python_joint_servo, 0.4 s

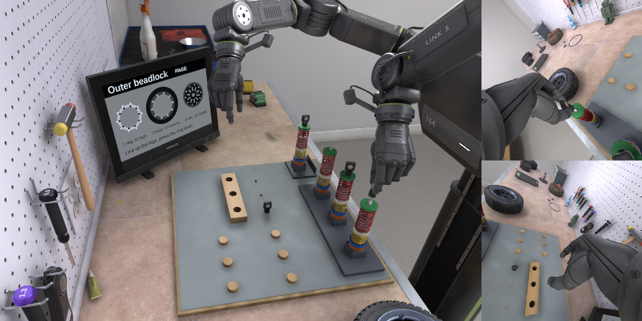R joints 107 33 -102 70 130 -63 -27, 595 -100 252, -16 9 -98, 49 87 0, 28, tips 13 11 104, 13 68 105, 5 36 62, -8 34 55, -18 33 50. L joints 151 8 -135 129 116 -74 155, 371 131 208, 1 2 -100, -33 -94 -2, 7, tips 13 -26 104, 13 -53 105, 6 -37 53, -9 -35 47, -18 -35 43. Torso joints 768. Base. Camera 717 581 601, -16 -81 -57, -98 18 3
right.servo_j([1.876, 0.577, -1.779, 1.230, 2.260, -1.106, -0.465])
right.gripper.move(0.028)
right.move_thumb(0.013, 0.011, 0.104)
right.move_index(0.013, 0.068, 0.105)
right.move_middle(0.005, 0.036, 0.062)
right.move_ring(-0.008, 0.034, 0.055)
right.move_little(-0.018, 0.033, 0.050)
left.servo_j([2.641, 0.139, -2.363, 2.258, 2.033, -1.298, 2.701])
left.gripper.move(0.007)
left.move_thumb(0.013, -0.026, 0.104)
left.move_index(0.013, -0.053, 0.105)
left.move_middle(0.006, -0.037, 0.053)
left.move_ring(-0.009, -0.035, 0.047)
left.move_little(-0.018, -0.035, 0.043)
torso.move(0.768)
base.move(0.000, 0.000, 0.000)

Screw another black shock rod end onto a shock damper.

right.servo_j([1.877, 0.578, -1.779, 1.232, 2.260, -1.105, -0.464])
right.move_thumb(0.012, 0.010, 0.104)
right.move_index(0.013, 0.067, 0.105)
right.move_little(-0.017, 0.033, 0.050)
left.servo_j([2.635, 0.134, -2.368, 2.259, 2.029, -1.294, 2.707])
left.gripper.move(0.000)
left.move_thumb(0.014, -0.038, 0.100)
left.move_index(0.015, -0.041, 0.101)
left.move_middle(0.006, -0.038, 0.053)
